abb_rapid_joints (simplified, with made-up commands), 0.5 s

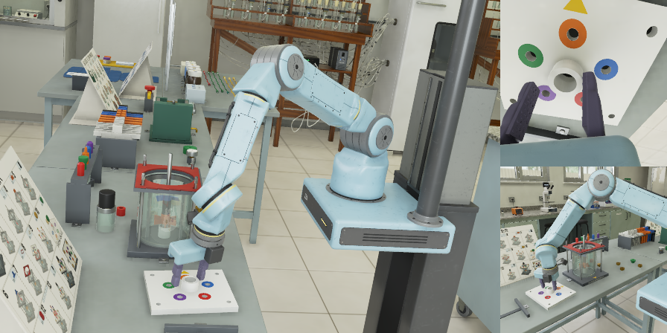R joints -31 60 16 87 -49 49 -63, 517 349 821, 8 -16 -98, -88 -47 0, 51. Torso joints 566. Base. Camera 664 1474 1421, -19 -94 -29, -98 16 12
MoveAbsJ [-30.9,59.8,15.9,86.9,-49.4,49.4,-62.9], v10, fine, tool0;
g_MoveTo 51.2;
Set_torso [565.6];
Set_base [0.0,0.0,0.0];

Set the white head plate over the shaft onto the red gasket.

MoveAbsJ [-31.0,61.3,15.6,85.7,-49.5,49.0,-62.9], v30, fine, tool0;
g_MoveTo 25.2;
Set_base [0.0,0.1,0.0];
